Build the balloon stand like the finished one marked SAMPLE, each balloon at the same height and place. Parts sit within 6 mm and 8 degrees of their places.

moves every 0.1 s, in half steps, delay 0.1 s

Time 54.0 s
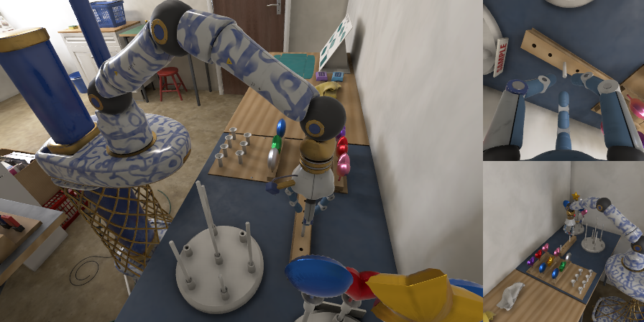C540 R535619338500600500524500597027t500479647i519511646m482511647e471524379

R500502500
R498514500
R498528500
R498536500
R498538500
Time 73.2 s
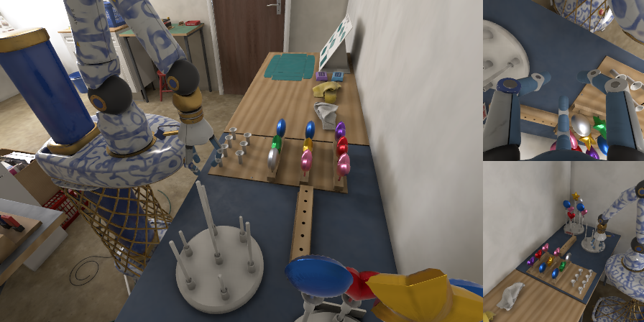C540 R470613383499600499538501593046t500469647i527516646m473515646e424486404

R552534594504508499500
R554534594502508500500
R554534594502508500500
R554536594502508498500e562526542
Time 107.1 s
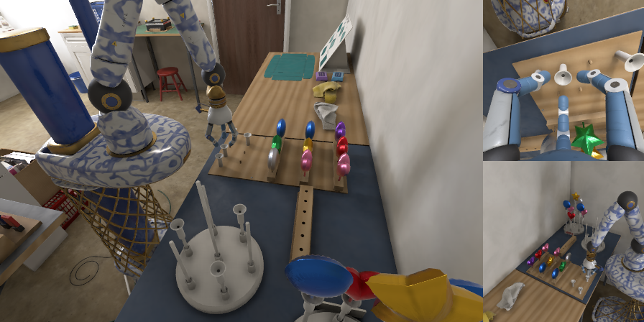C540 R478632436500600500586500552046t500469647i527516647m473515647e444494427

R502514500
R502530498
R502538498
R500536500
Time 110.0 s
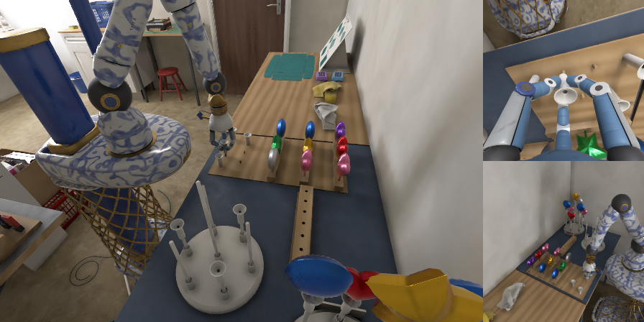C540 R478637435500600500585499552010t500488647i512506648m489506647e450498428

R508414476
R513406459500504500500
R519406448498506502500
R523410439498506502500
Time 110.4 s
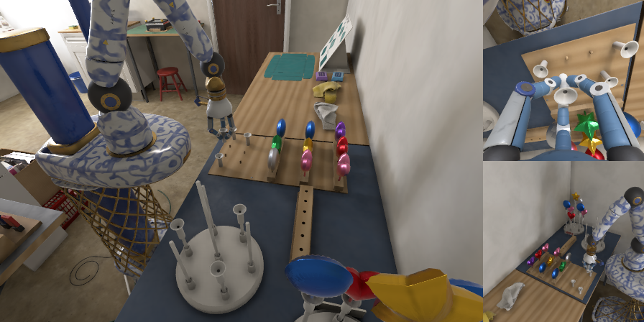C540 R479621431501600501586499551010t500488647i512506648m489506647e435489421

R524414433498506500500
R525418426500506500500
R529422424498506500500
R530428419498506500500
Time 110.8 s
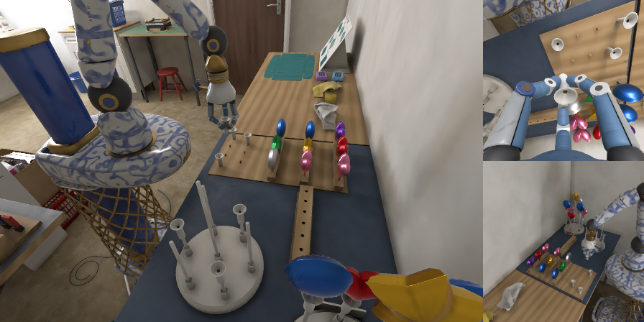C540 R484602418501600501588499547010t500488647i512506648m489506647e423485413

R529432415498506500500
R529436411500508500500
R528442409500508500500
R528450406498506500500
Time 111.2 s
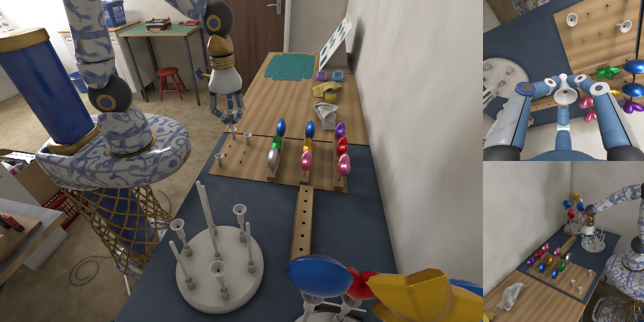C540 R491588400501600501591499543010t500488647i512506648m489506647e420485410

R529458401498506500500
R526470398498508500500
R523480394498508500500
R519492393498506500500
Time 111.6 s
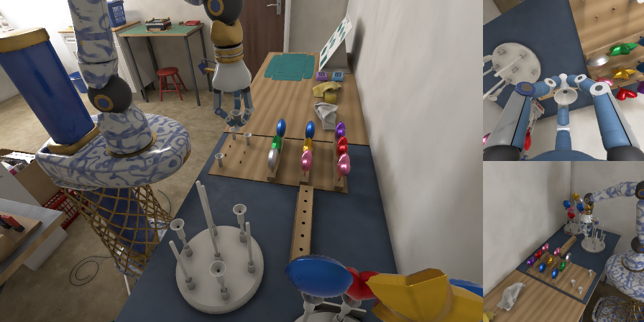C540 R497579380500600501593499538010t500488647i512506648m489506647e426486407

R515502392498506500500
R511508390500506498500e556522474
R506510389500506498500
R504510389498506498500
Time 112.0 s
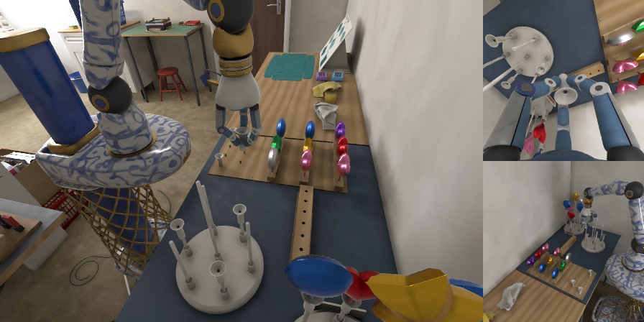C540 R500578357500600501594500534010t500488647i512506648m489506647e437490402

R502510390498506498500
R500510390
R499508394498504500500
R500508409
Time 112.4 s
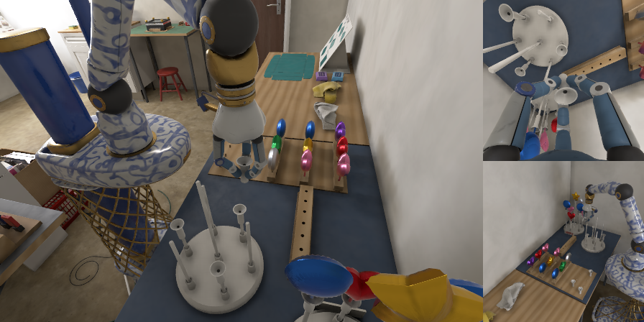C540 R501581334500600501595499530010t500488647i512506648m489506647e448497392

R499506429498502498500
R499502460
hold
hold
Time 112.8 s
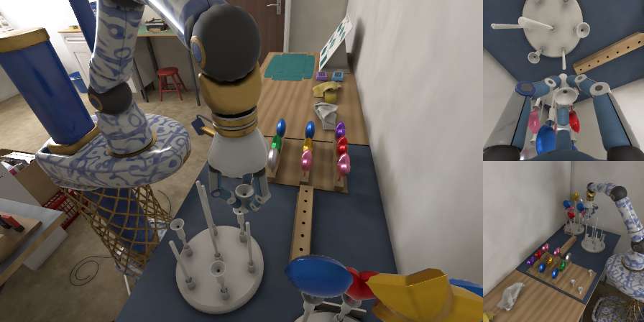C540 R501582318501600501596499529010t500488647i512506648m489506647e453503382

hold
R500516502499502496500
R501532504501500492500
R501540504500500490500
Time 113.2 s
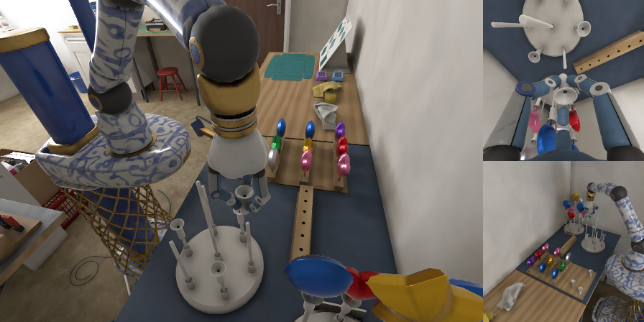C540 R501582318501600500596499528010t500488647i512506648m489506647e452503383

R501538504501500492500
R501534504499500494500
R500528502499500496500
R500522500
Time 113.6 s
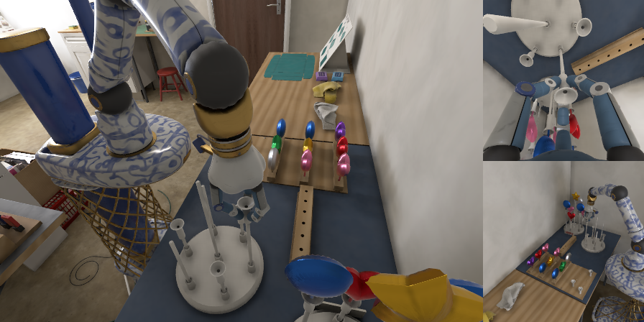C540 R501591319507600500596493528010t500488647i512506648m489506647e452502382

R500522500
R500522500
R500520500
R500512500
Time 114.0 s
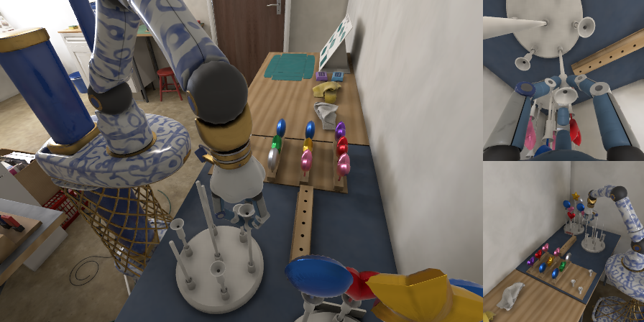C540 R501595319508600500596492528010t500488647i512506648m489506647e452503381

hold
hold
Rt500501500i498499499m501500500
Rt500501500i499500500
Rt500499500i500500499m499500500
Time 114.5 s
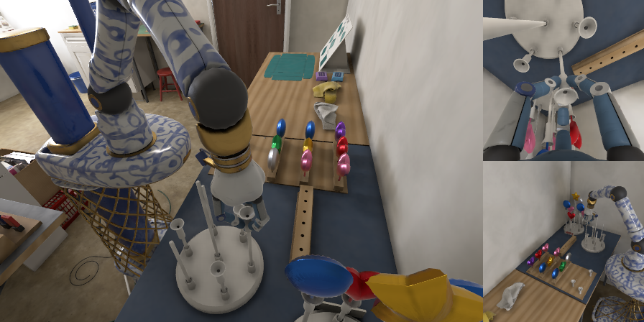C540 R501597319508600500596492528010t500488647i512507648m488506647e453504381

Ri500500499
Rt500498499i501500499m499501499
R500498498t500497500i502501500m498501500
R500478500t500494500i505503500m495503500
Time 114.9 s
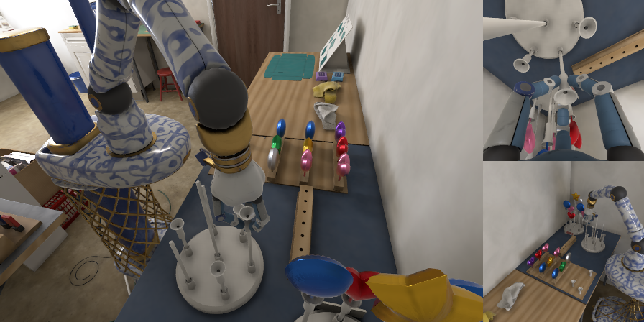C540 R501598319508600500596492528014t500486647i514508647m487507647e453504381

R498458500t500490500i509505500m491506500
R498446502t500486500i512507499m487508500
R501442508m490506500
R506442535m494504500e486480533
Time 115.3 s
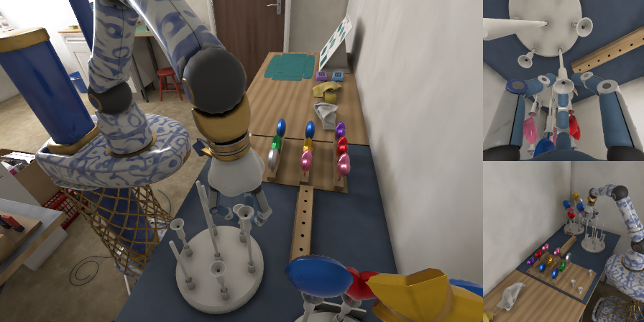C540 R501590319508600500596492528032t500476647i521512647m479512647e451502382

R508444566
R509468592500500502500
R506496603
R505520605
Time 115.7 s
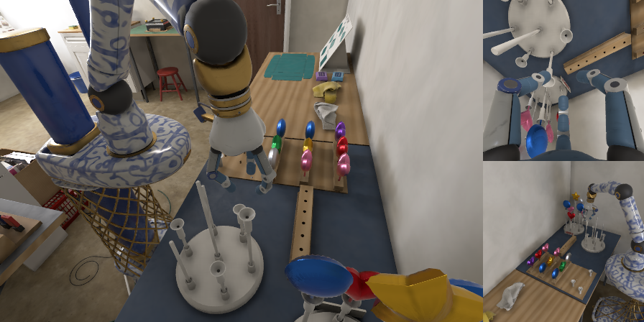C540 R502580331508600500596492528046t500469647i527515647m473515647e446496391

R503530605502500502500
R500538604503500504500
R500542604
R500546602500500502500
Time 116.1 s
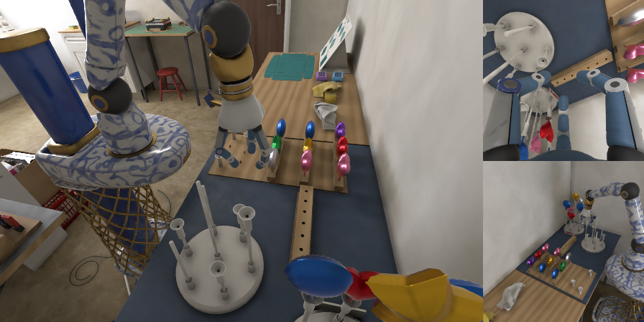C540 R503586353507600500596493528046t500469647i527515647m473515647e440491401

R498546600500500502500
R498546602
R498546600501500504500
R498546600
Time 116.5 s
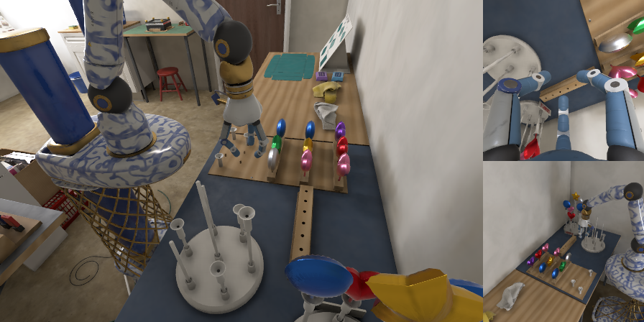C540 R502596375506600500596495528046t500469647i527515647m473515647e437490407

R500548600e512504532
R500546602502500502500e517506536
R500544602
R500546600502500502500
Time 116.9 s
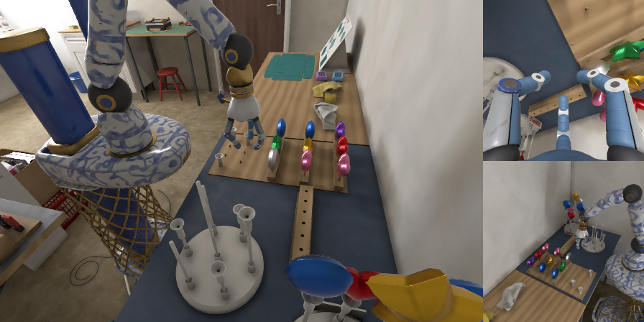C540 R502606396504600500596497528046t500469647i527515647m473515647e439490413

R498546602
R498546602500500502500
R498544602500498502500
R500544602
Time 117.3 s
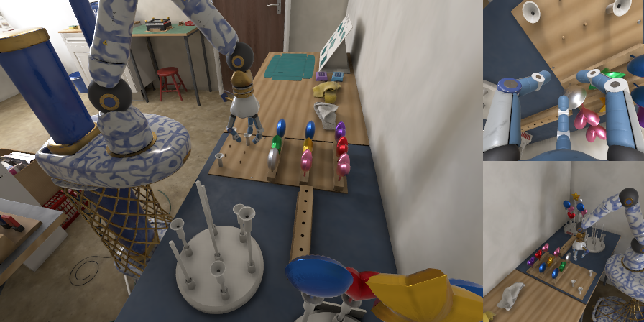C540 R501615417502600500596498528046t500469647i527515647m473515647e444493421

R500544600502500502500
R498546602
R497544598502500502500
R499538586
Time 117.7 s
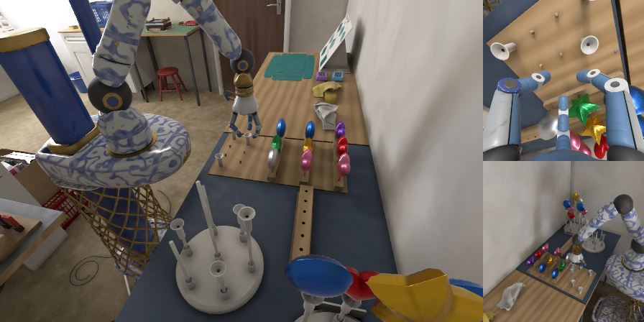C540 R501624436501600500596499528046t500469647i527515647m473515647e449499432

R500530565
R498516535500500500500
R498504513
hold
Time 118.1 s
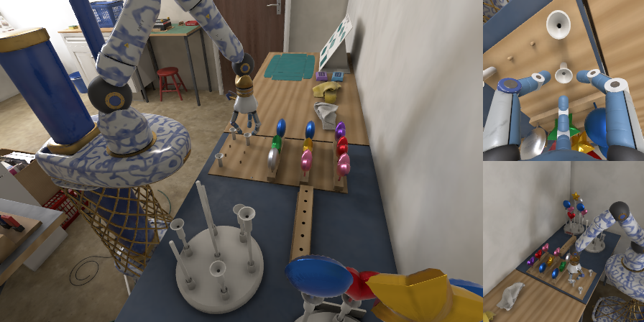C540 R501631452500600500596500528046t500469647i527515647m473515647e452504440

hold
R500514498
R500530500e516518511
R500538500e521522513
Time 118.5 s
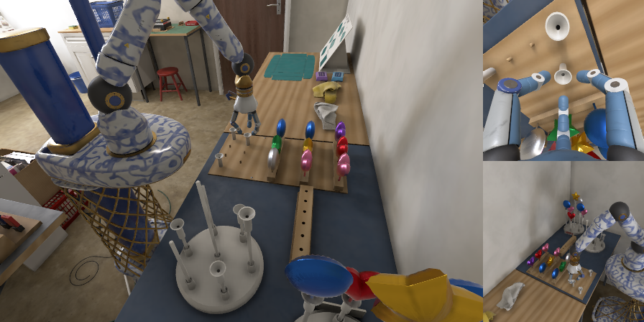C540 R501632453500600500596500528046t500469647i527515647m473515647e453504440

R500538500e520522511
R500536498e521520506
R500532498e519518505
R498518500e511512502
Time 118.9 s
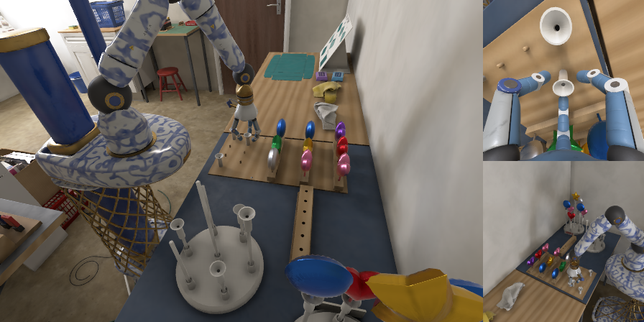C540 R501641453500600500596500528046t500469647i527515647m473515647e457509443

Re502504502
R500500500
hold
R500500500t500510500i491495500m509495500
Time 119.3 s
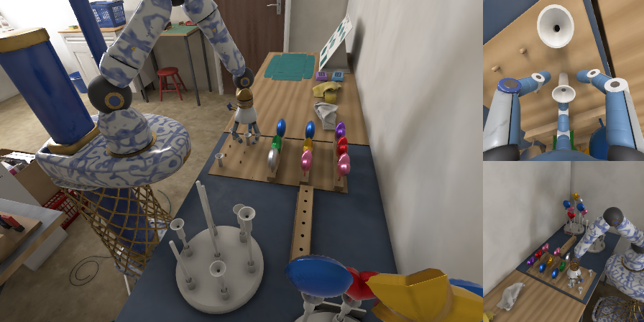C540 R500643453500600500596500528046t500469647i527515647m473515647e459510443

Rt500516500i491495502m509495502
Rt500517500i491495502m509495502
Ri489494500m511494500
Rt500505499i490495498m509495498
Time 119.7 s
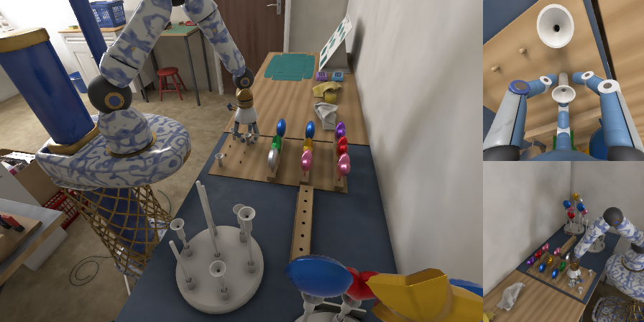C540 R500643453500600500596500528025t500483647i520511648m480511648e459510443

Rm507496498
Ri495497498m504497498
Rt500502499i493496497m507496497
Rt500503499i490495496m510496496
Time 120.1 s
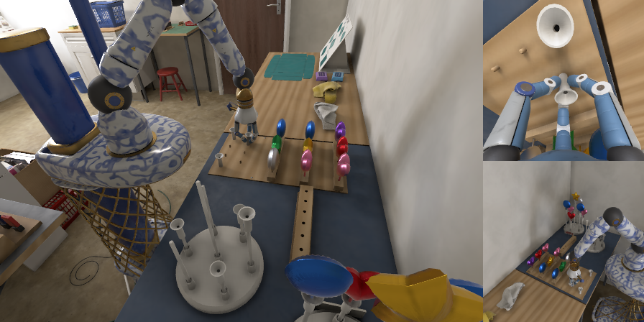C540 R500643453500600500596500528013t500487647i513507648m487507648e459510443

Rt500504498i488494495m512495495
Rt500506498i486494494m514495494
Rt500507498i485493493m516495493
Rt500508497i484493492m517495492
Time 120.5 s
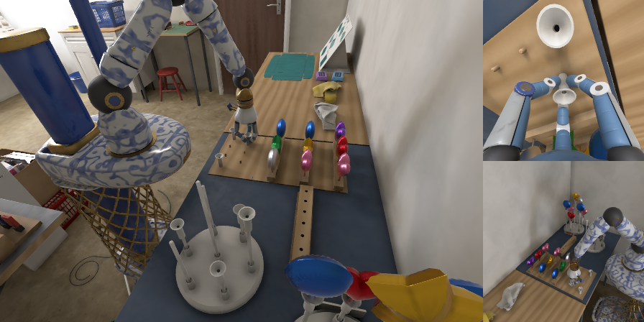C540 R500643453500600500596500528011t500487647i512506648m488506648e459510443

R500496500
R500482500
R500466498
R500456498
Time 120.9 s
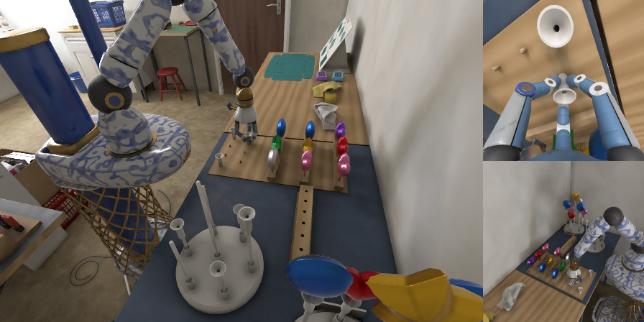C540 R500642453500600500596500528010t500487647i512506648m488507648e458509443

R497450494
R494434481
R489418463
R484412444
